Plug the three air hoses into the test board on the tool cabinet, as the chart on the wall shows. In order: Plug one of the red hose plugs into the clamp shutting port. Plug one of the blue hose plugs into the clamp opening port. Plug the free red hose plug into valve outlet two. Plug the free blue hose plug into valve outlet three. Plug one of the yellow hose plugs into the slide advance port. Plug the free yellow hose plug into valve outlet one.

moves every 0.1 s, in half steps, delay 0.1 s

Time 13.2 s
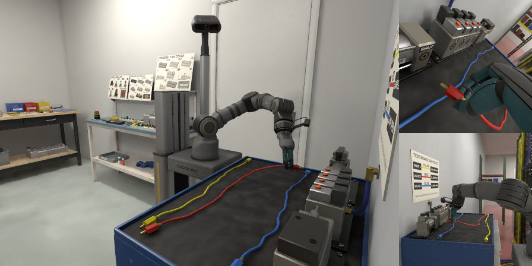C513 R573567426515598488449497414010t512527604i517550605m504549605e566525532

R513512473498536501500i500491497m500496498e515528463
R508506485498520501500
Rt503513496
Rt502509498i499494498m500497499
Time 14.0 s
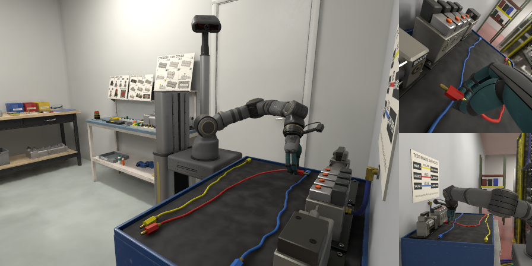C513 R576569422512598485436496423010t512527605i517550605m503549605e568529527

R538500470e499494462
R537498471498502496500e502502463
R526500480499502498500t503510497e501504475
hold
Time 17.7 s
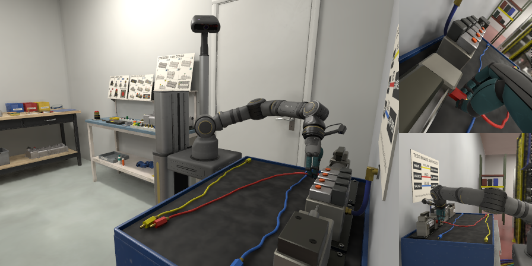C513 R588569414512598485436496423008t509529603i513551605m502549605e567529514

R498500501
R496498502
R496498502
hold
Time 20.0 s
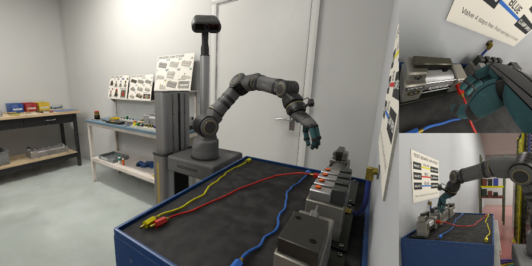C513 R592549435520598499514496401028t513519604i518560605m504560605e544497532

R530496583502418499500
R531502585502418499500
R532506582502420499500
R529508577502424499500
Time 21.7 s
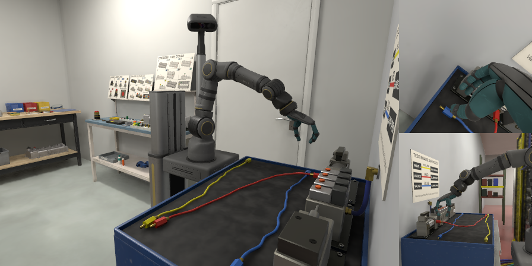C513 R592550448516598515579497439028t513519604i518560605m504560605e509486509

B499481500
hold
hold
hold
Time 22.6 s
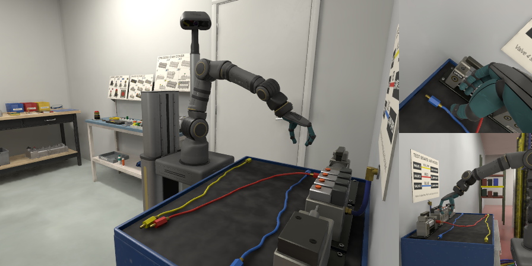C513 R587550443516598515579497439028t513519604i518560605m504560605e506486506

R499522498e500522500
R499538498e500538500
R501544497e500546500
R501536497e500538500
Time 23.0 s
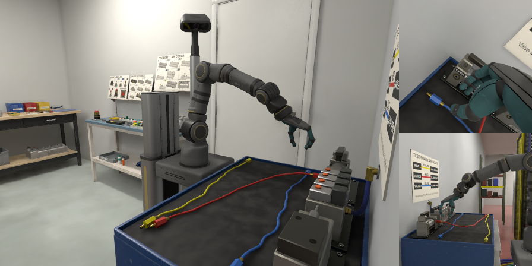C513 R587555443516598515579497439028t513519604i518560605m504560605e506491506

hold
hold
R500502500
hold
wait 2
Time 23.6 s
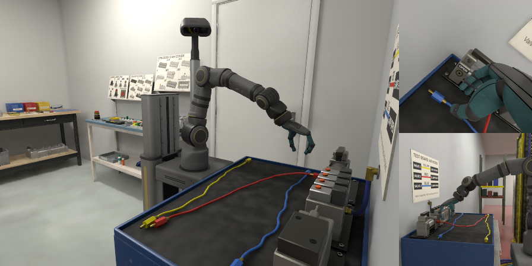C513 R587558443515598515579497439028t513519604i518560605m504560605e506493506

R513512491
R527530487
R536558487
R536580491
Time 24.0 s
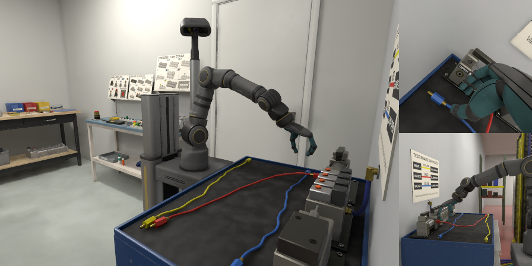C513 R591561442515598515579497439028t513519604i518560605m504560605e513495507

R528588497
R520584504
R513570507
R508554507
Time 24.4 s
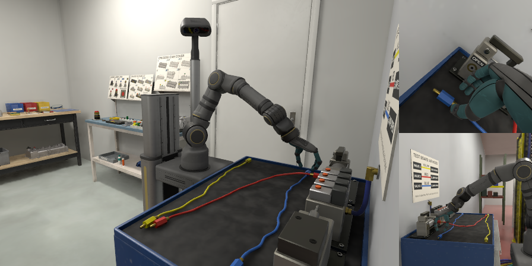C513 R595575442515598515579497439028t513519604i518560605m504560605e522499506

R504534503
R503516501
hold
hold
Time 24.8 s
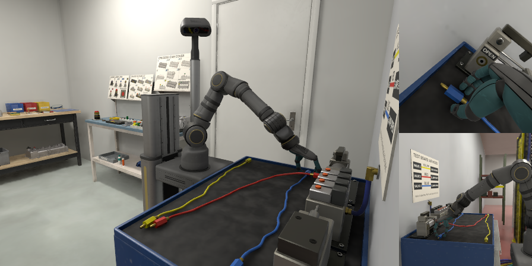C513 R595579443515598514579497439028t513519604i518560605m504560605e524500505

hold
R499500498500498500500t500504500i500496500m500496500
R499502498
Ri500496500m500495500
R500502500t500503500i500496500m500496500
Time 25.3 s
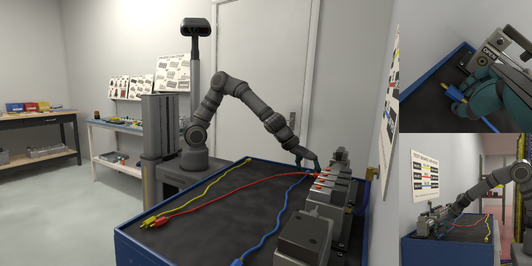C513 R595579443515598515579497439021t513522604i518556605m504556605e524500505

Rt500503500i500496500m500496500
Rt500503500i500495500m500496500
Rt500503500i500495500m500496500
Rt500503500i500495500m500496500
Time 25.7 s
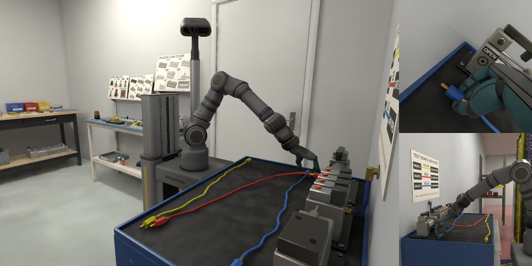C513 R595579443515598514579496439014t513525604i518551606m504551605e524500505

Rt500499500i500501500m500496500
R499498498500502500500i500501499m500496500
R499490498500512500500m500496500
R500480500500524500500m500495500
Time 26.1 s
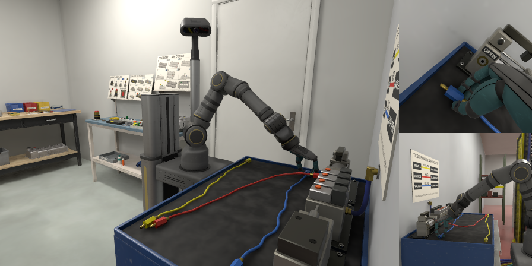C513 R595579443515598514579497438013t513524604i518551605m504547605e524500506

R500476500500540500500t500503500m500500499
R498476501500554500500t500508498i500497499m500500499
R498478501498562501500t501509498i500496499m500499499
R498478501498566501500i499496499m500497499
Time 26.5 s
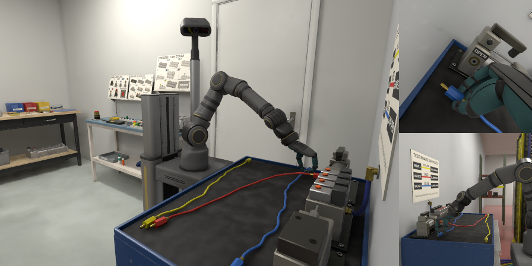C513 R595576443518598510560497420011t513526604i518551605m504548605e525501514

R501476502498568501500t501508498i499495499m500496498
R501476502498570501500t501509498i499494499m500495498
R499476503498570501500t501510497i500493498
R499478503498568501500t501512496
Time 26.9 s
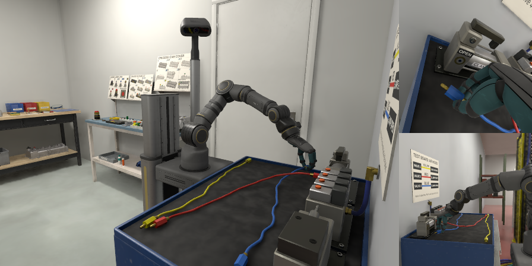C513 R595572443520598502526497403010t513526604i517550605m503547605e535513531

R499478503498568501500
R500480500500568500500t501511497m500494498
R504484498500568500500t501509498m500495498
R509490496500568500500t501510497m501494497
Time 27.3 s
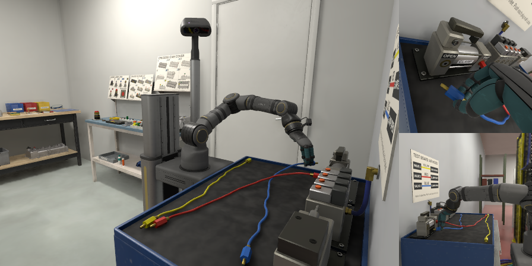C513 R595569443519598495488497401010t512526604i518550605m503547606e543527537

R512496492498568501500t501510497e546552466
R515500490501568502500i500495498e539540454
R516502487500566500500t501511497i499494498e535522440
R515504486500560500500t501513496i499493498e533516432
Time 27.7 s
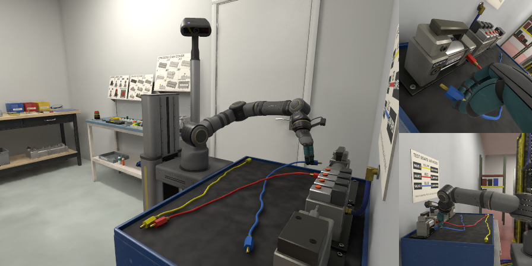C513 R598568442515598488452497412009t512526604i518549605m504547605e549535531

R510502488500544500500
hold
hold
hold
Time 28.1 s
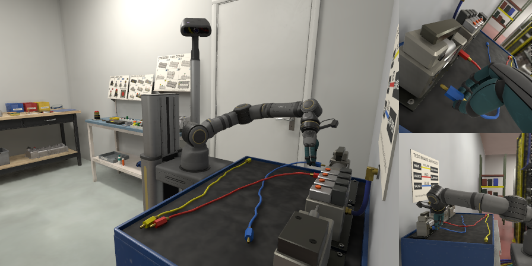C513 R599569441513598485436496423009t512526604i517549605m504547605e552536524

hold
R507498492500498500500
R513496487501496502500
R517498485
R515498486
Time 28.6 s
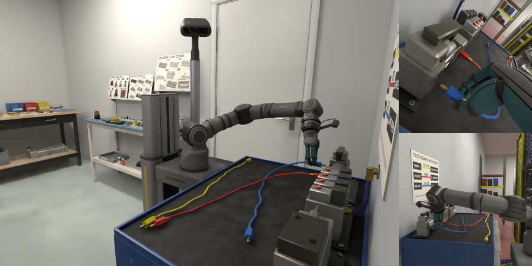C513 R600568440512598485437496422009t512526604i517549605m504547605e553536522

R513500489
R513498489
R512500492
R512500492
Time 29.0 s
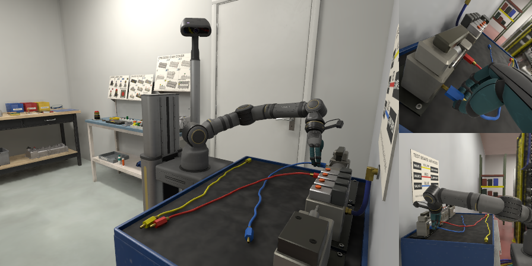C513 R602568438512598486438496422009t512526604i517549605m504547605e554537519

R511500495
hold
hold
hold
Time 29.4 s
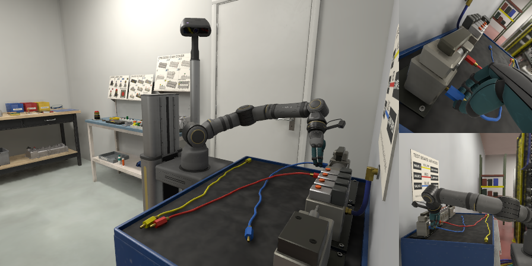C513 R603568438512598486437496422009t512526604i517550605m504547605e554537517

hold
R506502495t503516495i500490496m500493497
R510502493t504525490i500484493m500490495
R513504491t504527488i499483492m500489495
R515504490t505528488i499482492
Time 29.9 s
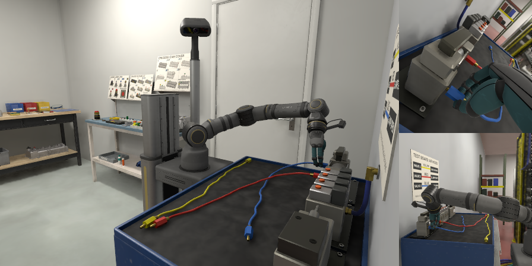C513 R604568438512598486437496422008t512527604i518549605m503547605e554537516

R518504491
R519502488i503481492
R521502487m502489494
R523502488t506528487i502482492
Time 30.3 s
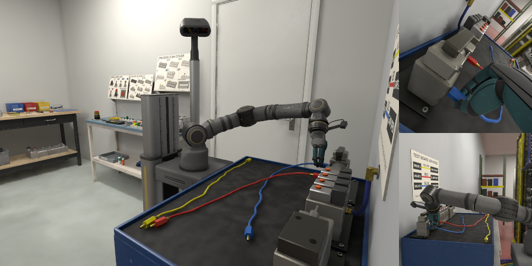C513 R605568437512598486437496422008t511528604i518550605m502547606e555538514

Rt505529487i497480491m502487494
hold
hold
R513504496
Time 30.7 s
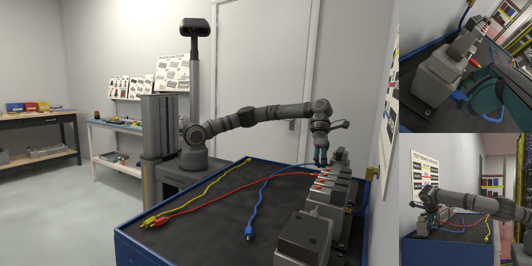C513 R606568436511598486437496423008t508529604i518551606m500548607e555538512

hold
hold
R505502497
R502500499
R498500501
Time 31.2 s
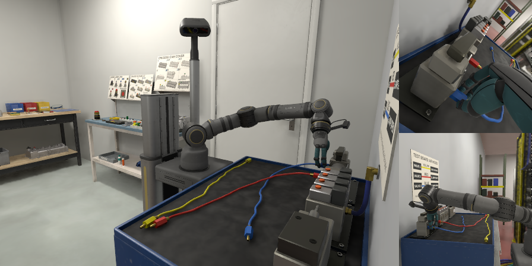C513 R606568436511598486437496422008t508529604i518551606m500548607e555538513

R496498502
hold
hold
hold
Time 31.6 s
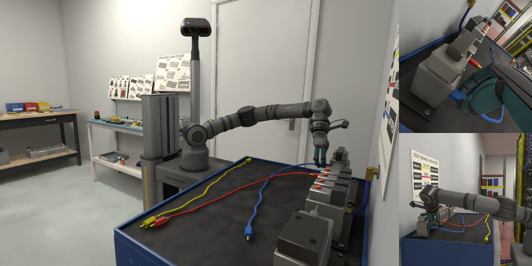C513 R606568436512598486438496422008t509529604i518551606m500548607e555537515

hold
R500500500t503515495i499489496m503493497
R502500499t499500500i500499500m500499500
Rt500499500i500501500m500501500
Rt500499500i500501500m499501500
Rt500498499i500501499m500502499
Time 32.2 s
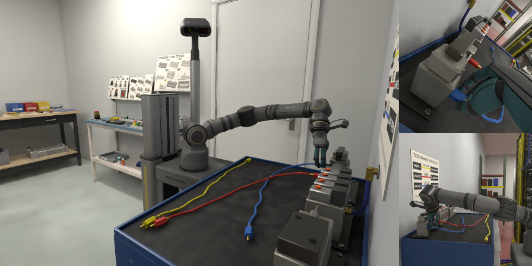C513 R606568437512598486438496422012t508527604i518553606m499550607e555537515

R497496499i500502499m500502499
R485480501502496499500t502493500i500508499m501511498
R469458500503488501500t503492500i499510499m503513498
R439444499505468506500t503494501i500505500m503509499
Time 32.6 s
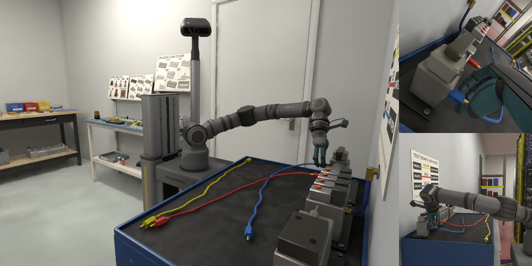C513 R604566437513598486439497421026t510521604i518560605m500559605e554536516

R412442495508446512500i500500501m503502500
R390452490510430515500t502499501m501498501
R378464485509422518500t501500500i500498500m501498500
R373476483508422521500
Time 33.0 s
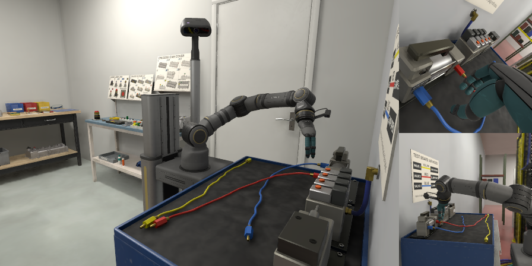C513 R589557436509599495470498405030t512518605i518560606m503561605e544523527

R372484481506420521500
R372492481504420522500
R372496481502420521500
R372500481498420523500
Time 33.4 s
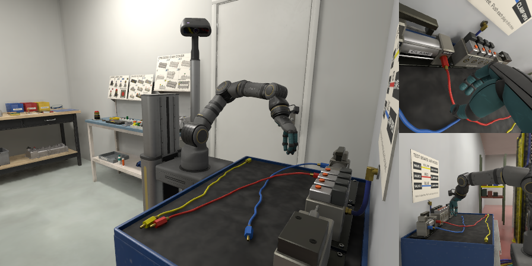C513 R568555433499600499514499401029t512518604i518559605m503560605e526506529

R374504480496420522500
R374508480496420522500e387450476
R375512482493420521500
R376512484492422520500
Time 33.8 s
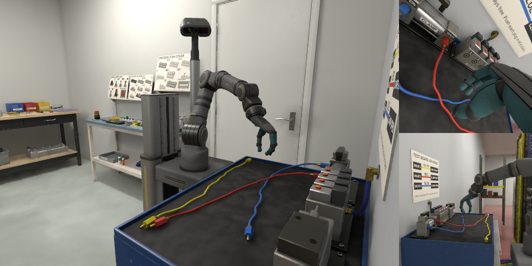C513 R547555430489599493556500417029t512518604i518559605m503560605e507496526

R381512486488424517500
R394512486489434514500
R413510487490444512500
R445506492493464508500
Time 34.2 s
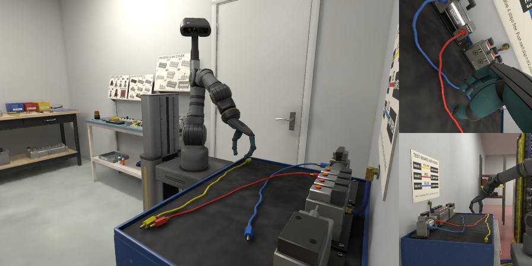C513 R529557428486597482583502445029t512518604i518559605m503560605e497494523

R470502495
hold
hold
hold
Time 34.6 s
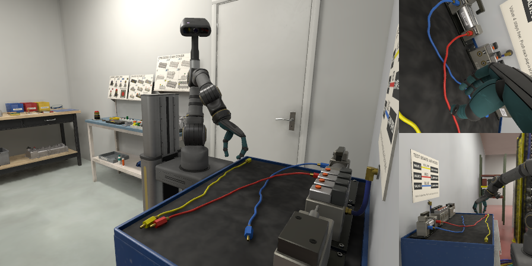C513 R525558428486597479588502452029t512518604i518559605m503560605e496494523

hold
B500497500
B500489500
B500476500
B500464500
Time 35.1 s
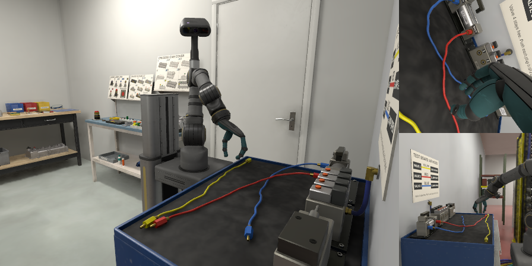C513 R523558425485597479587503452029t512518604i518559605m503560605e493494519

B500453500
B500444501
B500436501
B500432500
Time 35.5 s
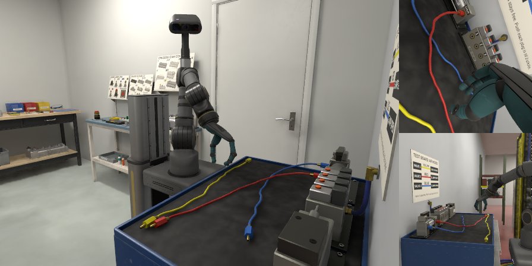C513 R510558407486597479588502452029t512518604i518559605m503560605e480494502

B500431500
B500433500
B501437501
B501443501
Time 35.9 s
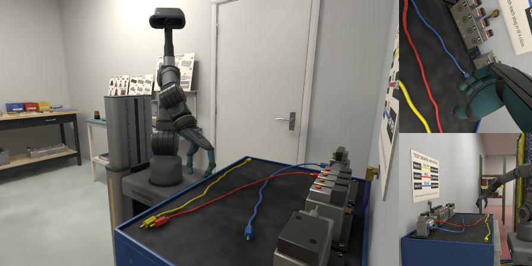C513 R493558385486597479588502452029t512518604i518559605m503560605e463494480

B500452500
B500462500
B500475500
B500488500
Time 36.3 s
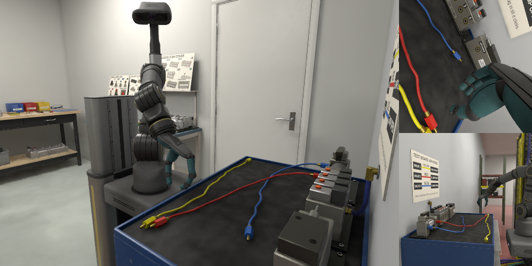C513 R483558371486597479588502452029t512518604i518559605m503560605e454494467

hold
hold
hold
hold
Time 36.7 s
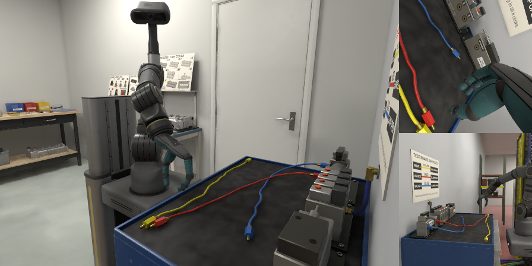C513 R483558371486597479588502452029t512518604i518559605m503560605e453494466

hold
hold
R492526502496500497500
R484552504495500494500
R477580503493502490500
